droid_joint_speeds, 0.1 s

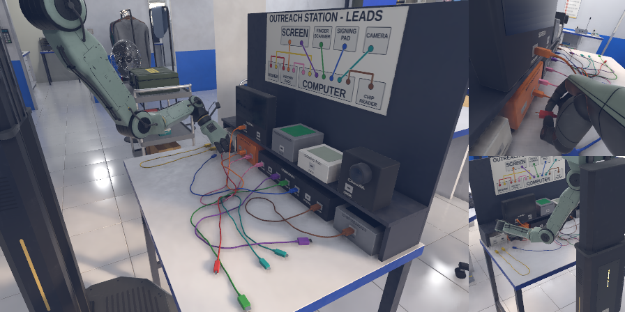R joints -37 22 72 -45 -97 130, 624 194 32, 44 -1 -90, 1 -100 2, 0, tips 19 43 128, 25 70 131, 8 55 75, -14 53 67. Torso joints 691. Camera 172 -937 566, 35 84 -42, 92 -39 -1

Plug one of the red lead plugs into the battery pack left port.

[0.01, 0.05, -0.09, 0.00, -0.03, 0.08, 1.00, 0.000, 0.000, 0.000, 0.000, 0.000, 0.000, 0.000, 0.000, 0.000, 0.000, 0.000, 0.000, 0.000]
